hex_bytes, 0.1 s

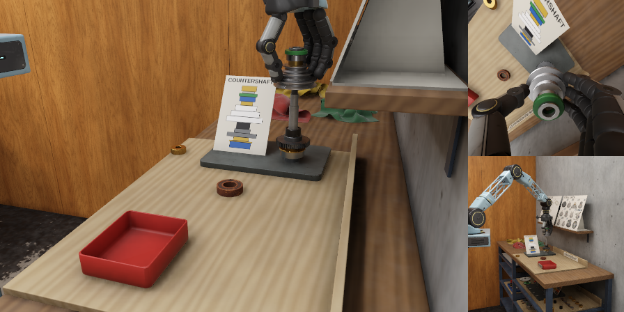R 121 143 849, 3 100 2, 88 -3 48, 66, tips 0 -43 175, 30 40 178, 0 46 179, -30 41 178. Camera 373, -1 37 93, 100 2 0

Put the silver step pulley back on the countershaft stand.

7FB7FA875800800800A9A800800800800800800800800800800800800
